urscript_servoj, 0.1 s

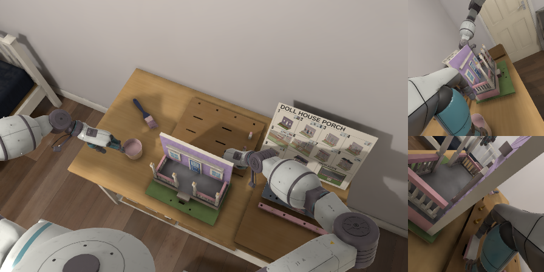R joints 94 49 -117 99 99 -21 -50, 651 -155 61, 24 -2 -97, 13 99 1, 33, tips 21 20 153, 22 93 155, 9 54 80. L joints 97 83 -114 110 139 -42 -85, 489 348 174, 6 -25 -97, -22 94 -26, 46, tips 21 -12 153, 21 -103 154, 9 -54 93. Torso joints 554. Base. Camera 79 -208 1441, 42 15 -89, 32 -95 0
servoj([1.6364, 0.8521, -2.0402, 1.7233, 1.7344, -0.3741, -0.8661]) # right
rq_move(184) # right
set_thumb([0.021, 0.020, 0.153]) # right
set_index([0.022, 0.093, 0.155]) # right
set_middle([0.009, 0.054, 0.080]) # right
servoj([1.7016, 1.4516, -1.9814, 1.9261, 2.4316, -0.7318, -1.4883]) # left
rq_move(157) # left
set_thumb([0.021, -0.012, 0.153]) # left
set_index([0.021, -0.103, 0.154]) # left
set_middle([0.009, -0.054, 0.093]) # left
set_torso([0.554])
set_base([0.000, 0.000, 0.0000])

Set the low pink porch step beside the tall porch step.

servoj([1.6228, 0.8698, -1.9869, 1.7224, 1.8187, -0.4279, -0.9491]) # right
rq_move(216) # right
set_thumb([0.022, 0.034, 0.151]) # right
set_index([0.024, 0.079, 0.152]) # right
set_middle([0.009, 0.055, 0.078]) # right
servoj([1.7022, 1.4527, -1.9813, 1.9279, 2.4302, -0.7313, -1.4873]) # left
rq_move(156) # left
set_index([0.021, -0.104, 0.154]) # left
set_middle([0.009, -0.054, 0.092]) # left
set_base([0.000, 0.000, 0.0001])
